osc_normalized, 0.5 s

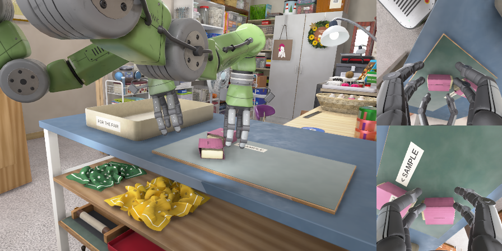R 519 -10 899, -4 4 -100, -60 -80 -1, 64, tips 18 -42 147, 18 38 147, -18 38 147, -18 -37 146. L 382 95 929, 21 -16 -97, 61 80 0, 61, tips 19 39 147, 18 -38 147, -18 -38 147, -18 39 147. Base. Camera 15 -522 1117, 54 80 -25, 83 -56 2

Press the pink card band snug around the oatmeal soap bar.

[0.008, 0.003, -0.190, -0.011, 0.008, 0.000, 0.17, 0.000, 0.035, -0.006, 0.000, -0.040, -0.006, 0.000, -0.051, -0.006, 0.000, 0.042, -0.006, 0.205, -0.150, -0.291, -0.079, -0.113, -0.003, 0.16, 0.000, -0.020, 0.000, 0.000, 0.007, -0.001, 0.000, 0.006, -0.001, 0.000, -0.009, -0.001, 0.000, 0.000, 0.000]
